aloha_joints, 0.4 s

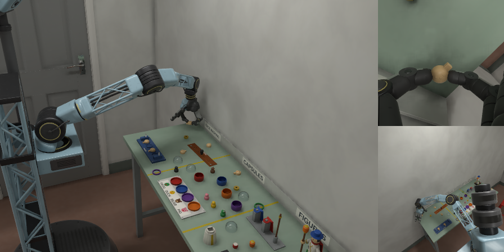R joints 11 66 51 71 130 -63 99, 872 233 39, 3 5 -100, -55 84 3, 23, tips 0 -26 158, 30 115 166, 0 20 160, -30 111 167. Torso joints 460. Base. Camera 14 -1658 1138, 36 80 -47, 92 -40 2
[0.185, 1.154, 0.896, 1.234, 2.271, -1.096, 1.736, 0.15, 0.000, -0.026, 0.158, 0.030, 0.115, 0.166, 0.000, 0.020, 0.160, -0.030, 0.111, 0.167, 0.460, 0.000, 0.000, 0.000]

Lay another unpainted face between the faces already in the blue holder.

[0.381, 0.984, 0.932, 1.628, 2.175, -0.696, 1.867, 0.05, 0.000, -0.023, 0.157, 0.030, 0.115, 0.165, 0.000, 0.016, 0.159, -0.030, 0.108, 0.169, 0.460, 0.000, 0.000, 0.000]
